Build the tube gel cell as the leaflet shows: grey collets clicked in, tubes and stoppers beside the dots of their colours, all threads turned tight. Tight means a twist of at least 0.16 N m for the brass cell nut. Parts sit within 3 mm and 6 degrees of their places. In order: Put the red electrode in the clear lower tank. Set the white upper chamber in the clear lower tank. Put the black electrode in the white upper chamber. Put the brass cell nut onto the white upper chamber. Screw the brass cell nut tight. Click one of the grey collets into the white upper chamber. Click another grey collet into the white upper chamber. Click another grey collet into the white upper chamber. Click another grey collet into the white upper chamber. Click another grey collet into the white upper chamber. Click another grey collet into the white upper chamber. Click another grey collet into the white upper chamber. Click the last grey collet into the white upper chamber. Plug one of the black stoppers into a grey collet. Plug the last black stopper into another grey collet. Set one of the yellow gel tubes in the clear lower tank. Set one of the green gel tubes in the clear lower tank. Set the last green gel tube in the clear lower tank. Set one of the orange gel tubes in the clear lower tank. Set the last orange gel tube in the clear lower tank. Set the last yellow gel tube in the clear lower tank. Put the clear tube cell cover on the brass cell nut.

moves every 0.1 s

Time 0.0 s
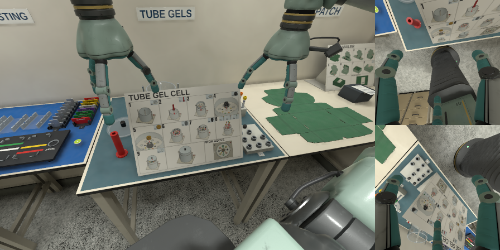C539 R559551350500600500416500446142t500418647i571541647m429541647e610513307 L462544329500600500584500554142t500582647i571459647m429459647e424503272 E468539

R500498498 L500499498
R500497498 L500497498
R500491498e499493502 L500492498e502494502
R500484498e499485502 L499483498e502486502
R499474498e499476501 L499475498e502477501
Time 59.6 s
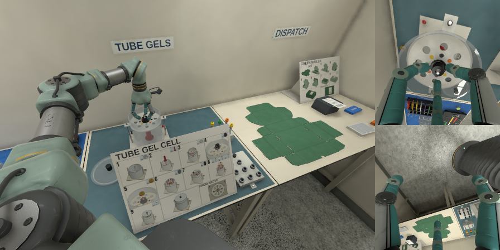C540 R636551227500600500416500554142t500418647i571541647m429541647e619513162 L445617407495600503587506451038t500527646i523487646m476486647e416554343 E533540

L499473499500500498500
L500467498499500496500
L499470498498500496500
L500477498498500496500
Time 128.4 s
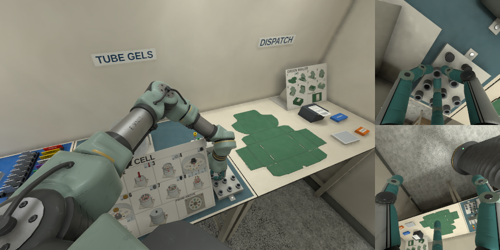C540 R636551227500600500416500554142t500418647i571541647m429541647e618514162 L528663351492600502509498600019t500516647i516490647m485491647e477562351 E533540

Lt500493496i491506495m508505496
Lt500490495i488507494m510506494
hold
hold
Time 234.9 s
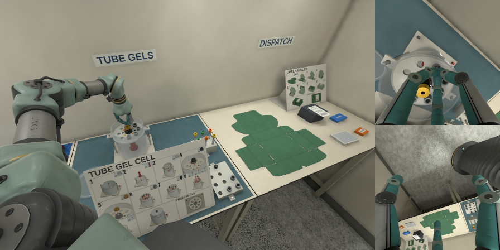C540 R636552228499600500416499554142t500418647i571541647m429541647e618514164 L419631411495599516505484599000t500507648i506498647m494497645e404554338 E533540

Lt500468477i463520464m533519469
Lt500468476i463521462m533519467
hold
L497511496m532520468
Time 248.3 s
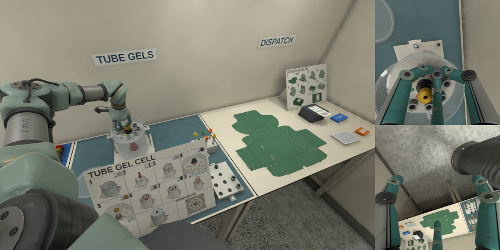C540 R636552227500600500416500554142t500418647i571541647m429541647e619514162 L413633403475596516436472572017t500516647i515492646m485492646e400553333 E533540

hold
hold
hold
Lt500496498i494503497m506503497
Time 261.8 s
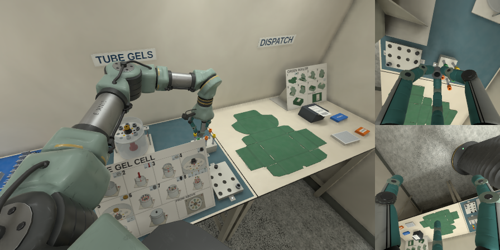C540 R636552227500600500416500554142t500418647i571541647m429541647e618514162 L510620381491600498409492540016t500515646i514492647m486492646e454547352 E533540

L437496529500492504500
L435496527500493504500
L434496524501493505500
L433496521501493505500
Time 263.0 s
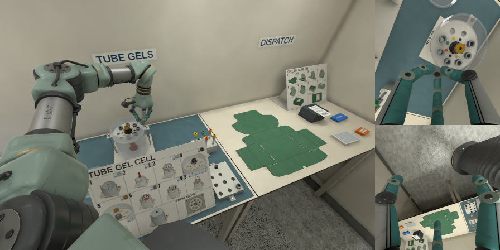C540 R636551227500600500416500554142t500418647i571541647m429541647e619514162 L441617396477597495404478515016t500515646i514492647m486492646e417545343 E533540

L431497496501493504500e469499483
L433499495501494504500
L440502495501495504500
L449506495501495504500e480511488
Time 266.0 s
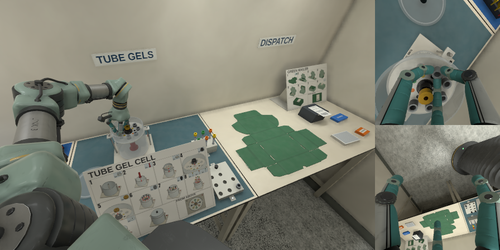C540 R636551227500600500416500554142t500418647i571541647m429541647e619514162 L413633394471596493404472506016t500515646i514492647m486491646e404554336 E533540

hold
hold
Lt500496498i493503497m506503497
Lt500500499i500500501m501500500
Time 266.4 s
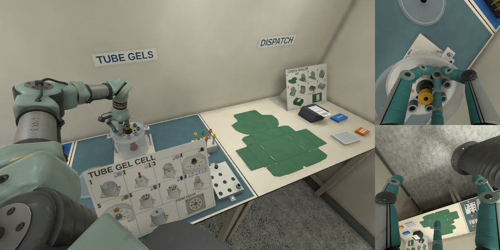C540 R636552227500600500416500554142t500418647i571541647m429541647e619514162 L413633394471596494404472506016t500515646i514492646m486491646e404554336 E533540

Lt500502500i501499500m499499500
Lt500503500i502499500m498499500
Lt500504500i503498499m497498500
Lm497498500
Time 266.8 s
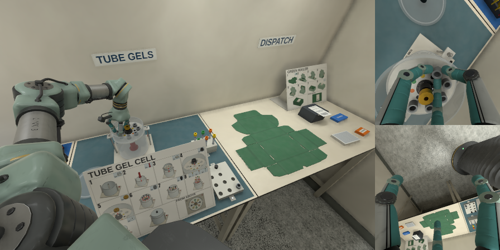C540 R636552227500600500416500554142t500418647i571541647m429541647e619514162 L413633394471596494404472506022t500518646i517490647m484491646e404554336 E533540

Lm497498500
Lm497498500
Lt500502500m497498500
Lt500502501m497498501
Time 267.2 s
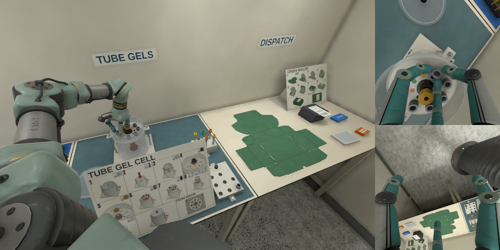C540 R636552227500600500416500554142t500418647i571541647m429541647e619514162 L413633394471596494404472506026t500520645i519489646m482489646e404554336 E533540

Lt500502501
Lm498498501
hold
Lm498498501
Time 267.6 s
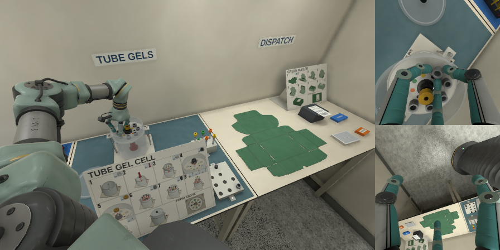C540 R636552227500600500416500554142t500418647i571541647m429541647e619514162 L413633394471596494404472506027t500521646i519489646m481489646e404554336 E533540

L500498499
L500496499
L500493499
L499490498m500500501
L499489498m501501500
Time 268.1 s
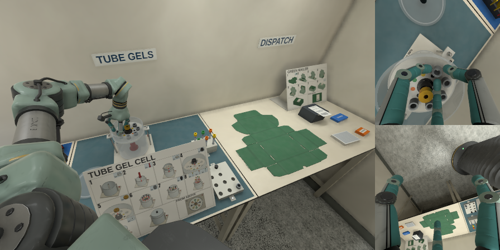C540 R636551227500600500416500554142t500418647i571541647m429541647e619514162 L413632394471596494404472506029t500522646i519489646m479487647e404553336 E533540

hold
hold
hold
hold
L500498499500499499500t500496500i496502500m505503500
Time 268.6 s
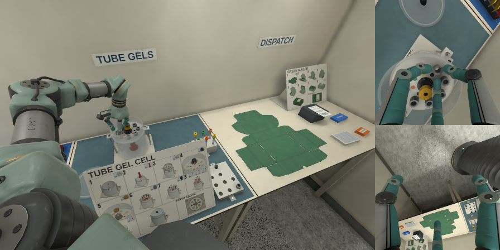C540 R636551227500600500416500554142t500418647i571541647m429541647e619514162 L413630394471596494404472506028t500521646i519489646m481488647e403553335 E533540

L500497499500499498500
L499497499500500497500t500495500i496502500m505503500
L499496499500500496500t500496500i496502500m505503500
L499496499500500496500t500496500i496502500m505503500
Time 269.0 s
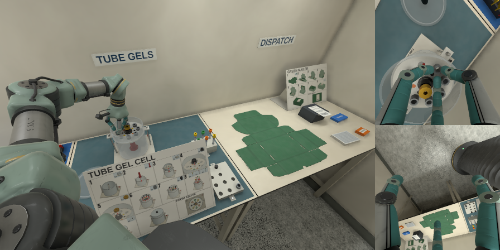C540 R636551227500600500416500554142t500418647i571541647m429541647e619514162 L413630394474596493403475506017t500516646i514491646m486491647e403553335 E533540

L499496499501500496500t500496500i496502500m505503500
L499496498501500496500t500496500i496503500m505503499
L499497498500500496500t500496500i496503500m505503499
L499498499500500496500t500496500i496503500m505503500
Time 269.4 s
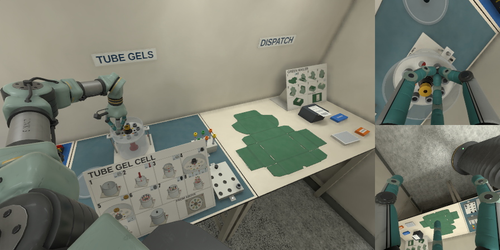C540 R636551227500600500416500554142t500418647i571541647m429541647e619514162 L412629394480598494402480505004t500511646i509495647m492495646e401553334 E533540

L498501499500500496500t500495500i495502500m504503500
L498506499501500495500t500495500i495502500m503503500
L498511498501500496500t500495500i495502500
L498513498501500497500t500496498i494504497m507504497
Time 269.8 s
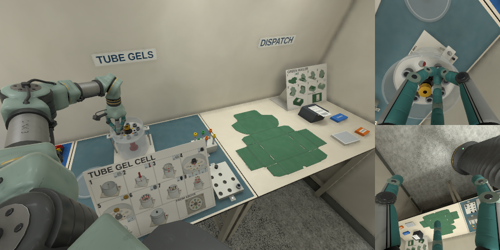C540 R636552227500600500416500554142t500418647i571541647m429541647e619514162 L412630395485599495401485505000t500508648i507497648m494497647e400554333 E533540

L498515497t500495497i493503496
L496515498i493503497m507503497
hold
Lt500488494i487504493m513505493
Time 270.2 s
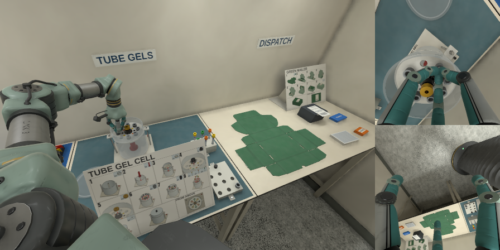C540 R636552228499600500416499554142t500418647i571541647m429541647e618514164 L412631396486599496401486505000t500510648i507499647m494500646e399555335 E533540

Lt500477486i474512481m526512481
Lt500468477i464517466m536518466
Lt500467476i463517465m536518465
L495513498i464517466
L495515498
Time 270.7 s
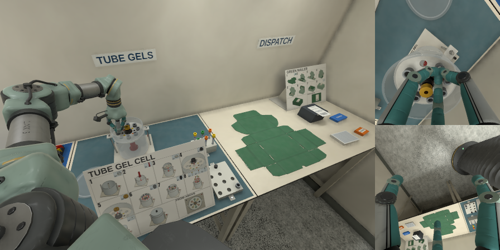C540 R636552228500600500416500554142t500418647i571541647m429541647e618514164 L412631396486599496401486505000t500508647i506500645m496500645e399555334 E533540

L495517498
L494518498
Lt500470479i467515471m533516470
Lt500476484i473511479m527512479
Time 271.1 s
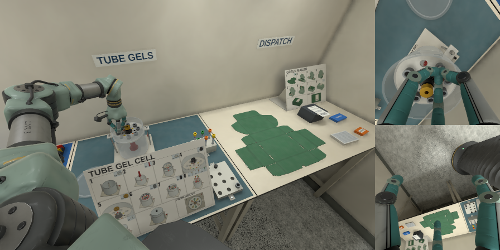C540 R636552228499600500416499554142t500418647i571541647m429541647e618514165 L413631396486599496401486505000t500509647i506501645m496501644e400555335 E533540

Lt500482489i480508487m520508487
Lt500489493i488503493m513503493
L493516498t500479486i477509483m523509483
L493510498t500469477i466515469m534515468
L493501498t500468477i465516469m534516468
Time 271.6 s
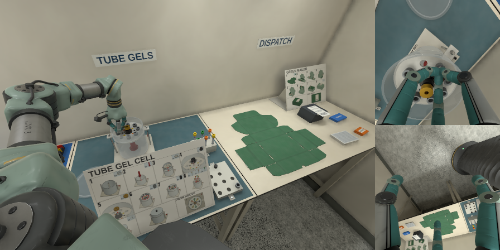C540 R636552228499600500416499554142t500418647i571541647m429541647e618514165 L412632396486599496401486505000t500509646i506501644m496501643e400555335 E533540

L494487498
L496472498t500469478i466516469m534517469
L505458499t500479486i475512480m524513480
L515453500501501500500t500499496i495500495m503501495
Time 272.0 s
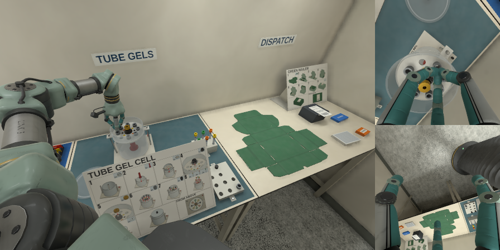C540 R636551227500600500416500554142t500418647i571541647m429541647e619514161 L413625394486599495401486505000t500508646i506499645m496498645e399552331 E533540

L534461503500503499500t500512500i511491501m487492501
L551473508500504499500t500513501i512490502m486491502
L563487512499505499500i511491503e538487525
L567496514500505499500
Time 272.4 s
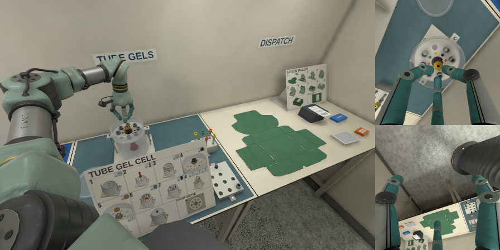C540 R636552227500600500416500554142t500418647i571541647m429541647e619514163 L427614398486599495401487509022t500520647i516491646m484491646e405548337 E533540

L567501513500505498500
L567504510500505497500
L567504506500506497500m499499500
L567505503500506498500
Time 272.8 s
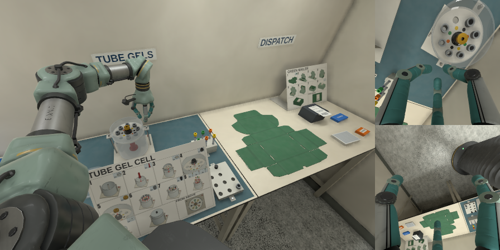C540 R636552227500600500416500554142t500418647i571541647m429541647e619514161 L450616401488599496402489515027t500522647i518489647m482490647e419547344 E533540

L568505500500506498500
L569505498500506498500
L568505494500506497500
L568505490501506497500
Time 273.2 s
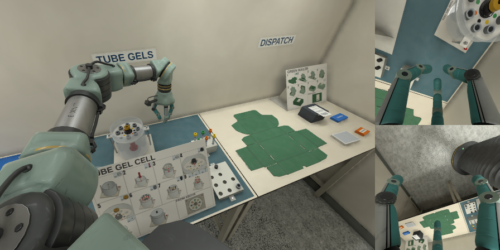C540 R636552227500600500416500554142t500418647i571541647m429541647e619514162 L474618402490599496403491523027t500522647i518489647m481489647e435548350 E533540

L566506485501506497500
L565505480501507498500
L563505475500507498500
L562505472500507498500
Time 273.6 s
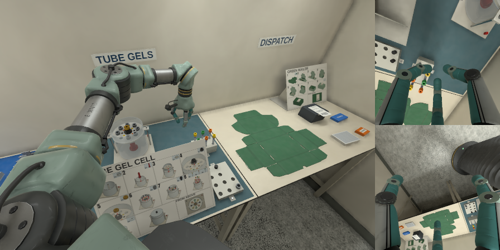C540 R636552227500600500416500554142t500418647i571541647m429541647e618514162 L496620396492600498405493530027t500522647i518489647m481489647e448550352 E533540

L560506468500506497500
L557506464500506497500
L555505460500506497500
L552505457500506498500
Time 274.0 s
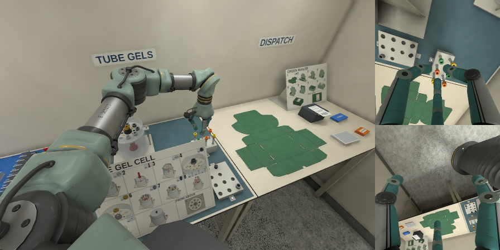C540 R636552227500600500416500554142t500418647i571541647m429541647e618514162 L514622386494600498407496536027t500522647i518489647m481489647e458552353 E533540

L550505454500506498500
L547505451501506498500
L545505448501506498500
L542506447500506498500
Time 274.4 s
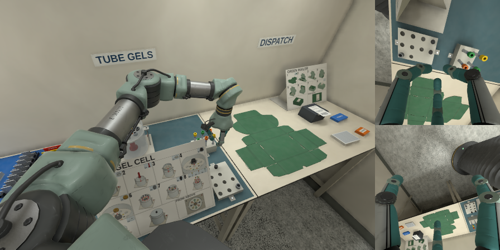C540 R636552227500600500416500554142t500418647i571541647m429541647e618514162 L534624369496600500410497543027t500522647i518489647m481489647e469553352 E533540

L540509446500505498500e533508495
L538514446500505498500e534509493
L535524450500505498500e533517491
L531535455500505498500
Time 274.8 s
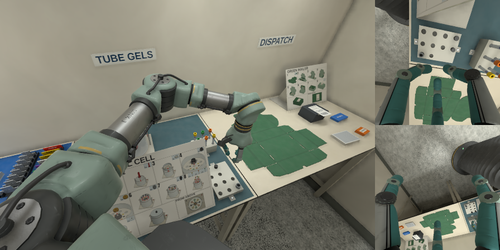C540 R635551227500600500416500554142t500418647i571541647m429541647e618514162 L547628353498600500412498548027t500522647i518489647m481489647e480556350 E533540

L524546464
L518553472500503498500
L510555482
L505549489
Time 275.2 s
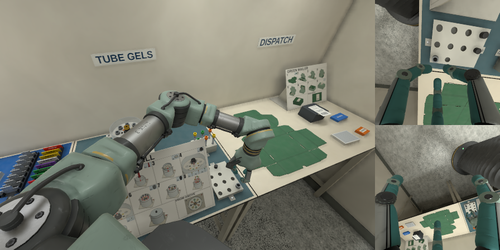C540 R635551227500600500416500554142t500418647i571541647m429541647e618514162 L556646340500600500415500552027t500522647i518489647m481489647e488568346 E533540

L501536495
L500524498
L499512499
hold
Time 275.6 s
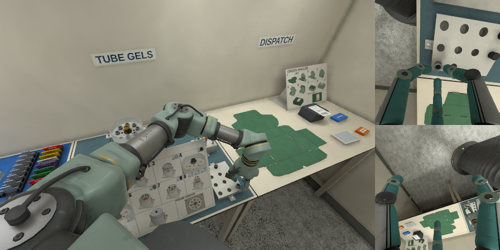C540 R635551227500600500416500554142t500418647i571541647m429541647e618514162 L557657339500600500415500552027t500522647i518489647m481489647e490576344 E533540

hold
L498499500
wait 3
L498499500
L497499500
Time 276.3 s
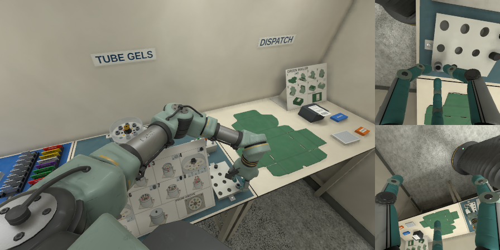C540 R635551227500600500416500554142t500418647i571541647m429541647e618514162 L557657339500600500415500552027t500522647i518489647m481489647e490576344 E533540

hold
hold
hold
L498505500
L498511500
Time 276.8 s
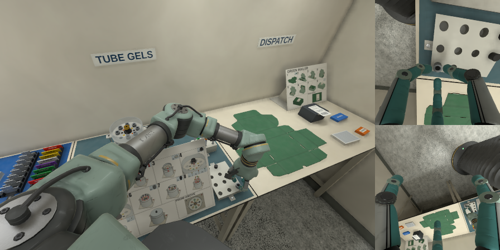C540 R635551227500600500416500554142t500418647i571541647m429541647e618514162 L556658339500600500415500552027t500522647i518489647m481489647e489576344 E533540

L499515500
L499514500
L499509500
hold
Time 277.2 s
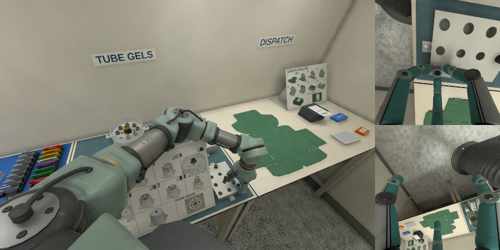C540 R635551227500600500416500554142t500418647i571541647m429541647e618514162 L556663340500600500415500552027t500522647i518489647m481489647e490580343 E533540

hold
Lt500495500i496502500m504502500
Lt500494500i496503500
Lt500494500i495503500m504502500
